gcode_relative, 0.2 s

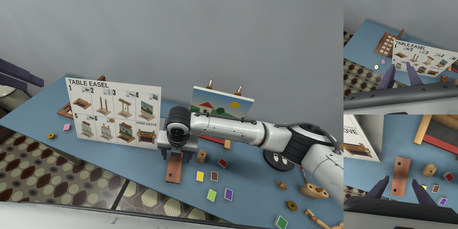R 354 7 66, 0 0 -100, -6 -100 0, 83. L 421 452 361, 48 0 -88, 26 -96 14, 40. Base. Camera 146 7 607, 63 6 -78, 9 -100 0

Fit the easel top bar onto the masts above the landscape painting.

T1 G91 G1 X-1.3 Y1.5 Z-12.7 A-0.2 B0.1 C-0.9 S82.7
